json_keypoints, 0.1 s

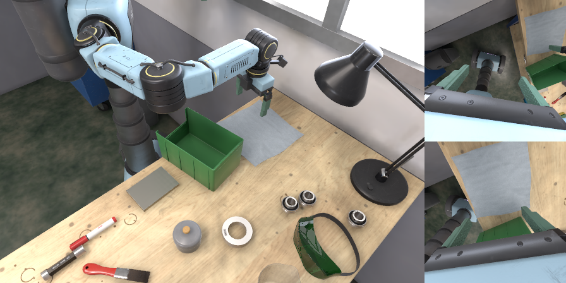R 469 -348 165, -1 5 -100, 45 -89 -5, 110. L 354 -39 398, 0 0 -100, 0 -100 0, 110. Camera 237 -1047 804, 10 65 -76, 99 -15 0
{"right": {"points": [471.2, -354.1, 284.4, 440.1, -290.5, 167.7, 498.9, -406.3, 161.3]}, "left": {"points": [354.5, -39.0, 518.5, 354.4, -104.1, 398.5, 354.5, 25.9, 398.4]}}

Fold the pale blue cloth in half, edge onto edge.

{"right": {"points": [472.8, -355.7, 285.5, 441.9, -297.4, 166.1, 500.7, -413.3, 165.0]}, "left": {"points": [354.6, -39.0, 518.4, 354.4, -104.1, 398.5, 354.6, 25.9, 398.3]}}
